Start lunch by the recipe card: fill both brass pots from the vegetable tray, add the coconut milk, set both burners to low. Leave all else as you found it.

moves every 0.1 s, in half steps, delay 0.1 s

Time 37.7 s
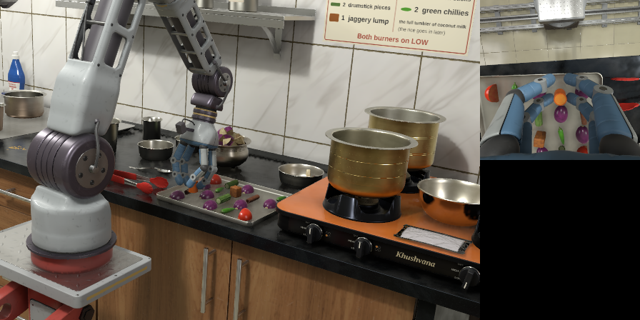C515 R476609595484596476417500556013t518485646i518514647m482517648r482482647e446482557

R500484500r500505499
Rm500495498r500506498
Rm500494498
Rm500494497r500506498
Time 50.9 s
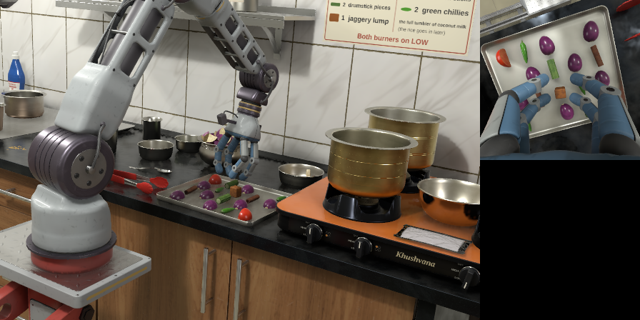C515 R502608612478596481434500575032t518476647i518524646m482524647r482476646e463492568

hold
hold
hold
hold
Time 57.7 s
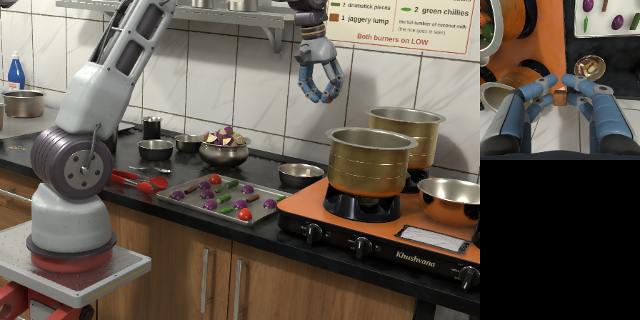C515 R562555620529595510420518557005t518489644i518510643m482517646r482482646e467490559

R605470501514496478500
R606476500513496480500
R609488497510496485500
R612498496507498490500
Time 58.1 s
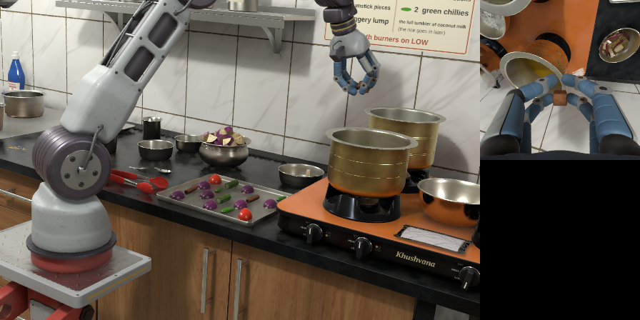C515 R585550620540589519421524556005t518489644i518510643m482517646r482482646e478497560

R610514491
R603528487
R579534486
R553532489
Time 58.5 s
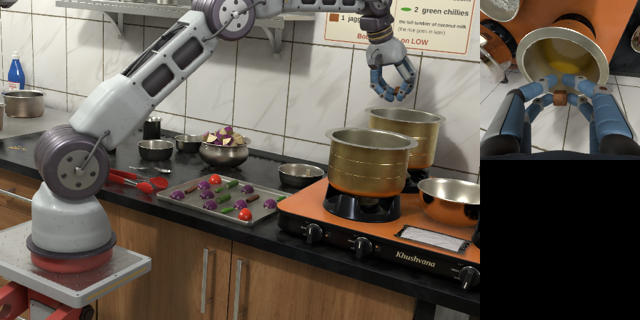C515 R606555618542589520421524556005t518489644i518510643m482517646r482482646e496512563

R523516494
R508508497
hold
hold
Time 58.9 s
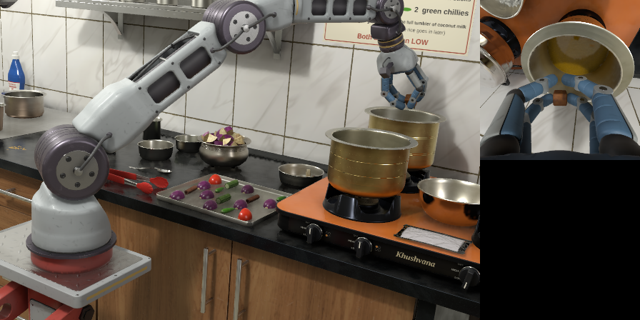C515 R609557617542588521421524556005t518489644i518510643m482517646r482482646e498515563

hold
hold
hold
hold
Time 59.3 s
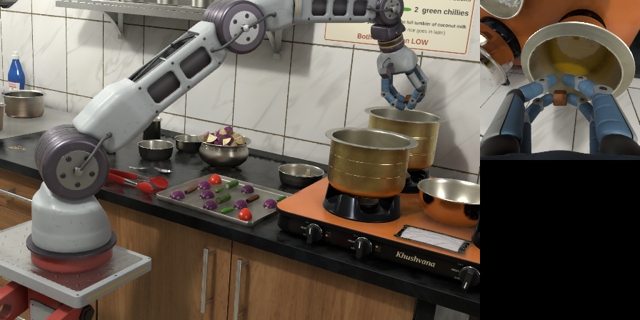C515 R609557617542588521421525556005t518489644i518510643m482517646r482482646e498515563

hold
R507504508496492498500
R515510514493486496500
R520526519491480495500
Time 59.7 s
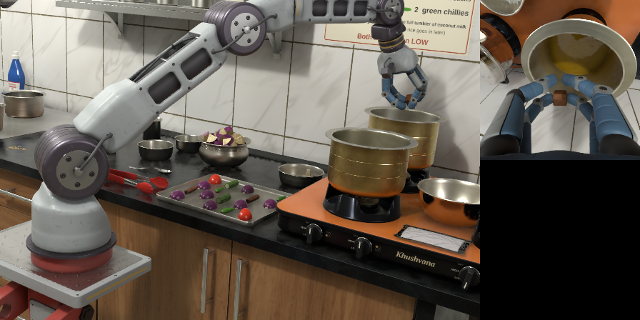C515 R610558618542588521419527552005t518489644i518510643m482517646r482482646e500518564

R518536518488474494500
R514548516486470493500
R512552513486468493500
R508554506486468493500
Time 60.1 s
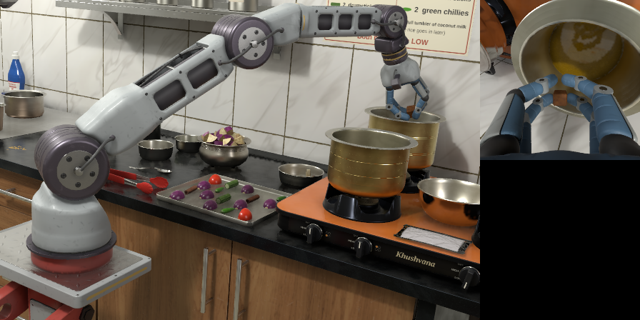C515 R614567622542588521411535531005t518489644i518510643m482517646r482482646e503523567

R505554503486468493500t500499500r500509497
R502542501488474494500t500495501i500504501m500496498r500504498
R500530500491482495500t500488502i500512503m500504500r500496500
R500514500t500484502i500517503m500510500r500490500
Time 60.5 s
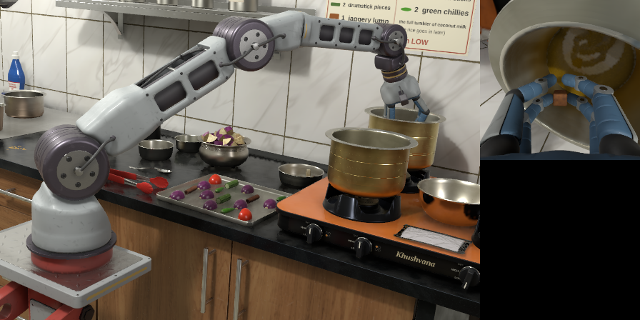C515 R614577622542589521409540510013t518484645i518514644m482518646r482481646e503524567

R500500500498496499500i500515502m500511500r500490501
R500494500i500509501
R500490500m500504500
R498474499t500499500r500499500
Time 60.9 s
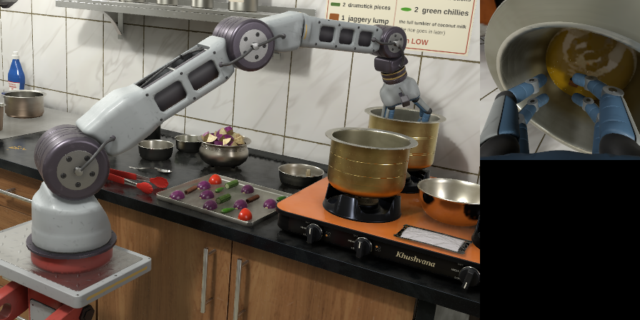C515 R614576622541589521409541508040t518472646i518528647m482529646r482472647e503524567

R493454501
R474432503500502500500
R455420504499504502500
R430424505496508507500
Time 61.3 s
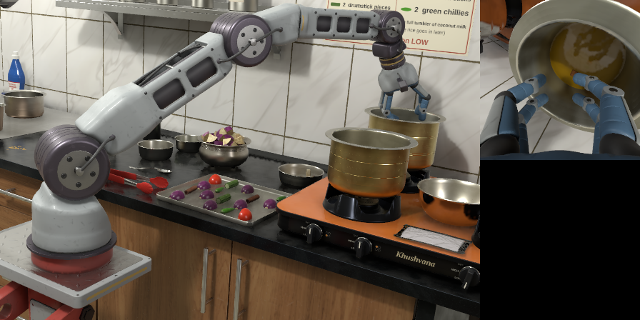C515 R609563622542589520409541509040t518472646i518528647m482529646r482472646e500519566

R415444508491512513500t500501500i500498500m500499500r500502500
R401462510490516515500t500505500i500495500m500496500r500505500
R396480510489516517500
R392494510489516517500t500505500i500495500m500496500r500505500
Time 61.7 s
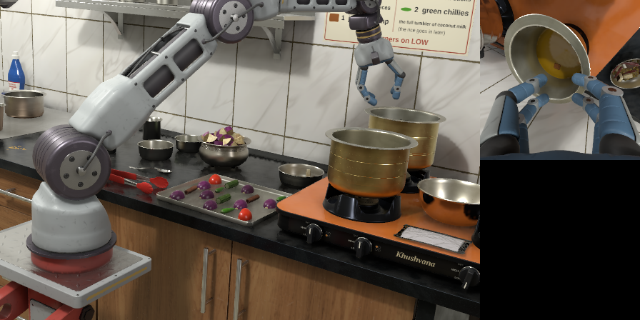C515 R589554624534593511407532516033t518475646i518525647m482526646r482475646e488508568

R392506510489516517500t500505500i500495500m500496500r500505500
R392512510489516517500m500496500
R393520511489516517500t500502500m500496500
R396526510489516517500t500502500i500496499r500504499
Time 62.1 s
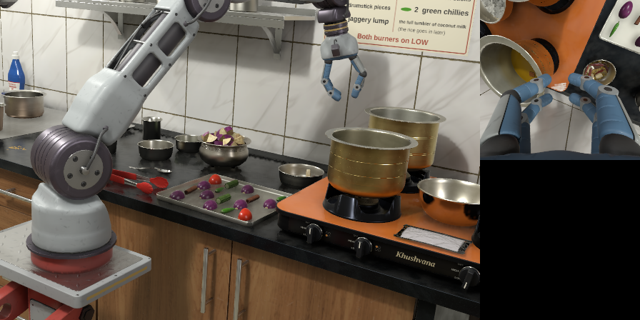C515 R566557626524597500406523525024t518480646i518520647m482522646r482480646e476499568

R397530508490514515500t500500501i500499500r500501500
R401538510489514517500t500499500i500501500
R401542510489516517500t500499500
R403548509489516517500i500501500r500499500
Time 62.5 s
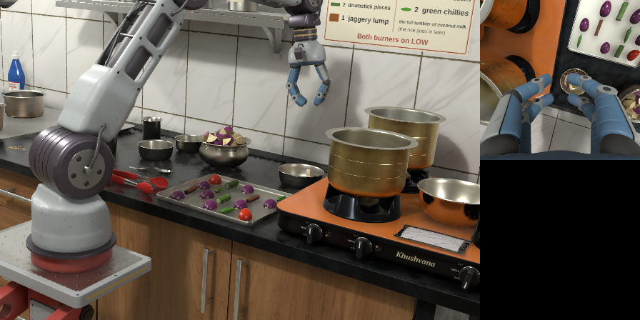C515 R544564628512599491407515535024t518480647i518520646m482520646r482481646e468495569

R406550508492516516500
R410558510491516518500
R411562508489516517500
R415568508489516517500
